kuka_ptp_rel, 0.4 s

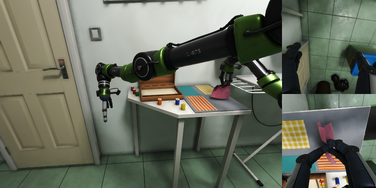R joints -16 32 96 -10 -89 -168, 657 -75 895, 0 0 -100, -100 0 0, 0, tips 0 -7 144, 12 4 146, -12 3 146. L joints 42 64 21 -28 -115 -47, 529 683 818, 0 0 -100, -100 0 0, 126, tips 0 75 145, 12 -74 147, -12 -74 147. Torso joints 494. Base. Camera -145 524 1200, 92 -5 -39, -7 -100 -4

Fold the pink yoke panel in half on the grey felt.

R: PTP_REL {A1 0.01, A2 0.20, A3 0.24, A4 0.00, A5 -0.44, A6 -0.08}
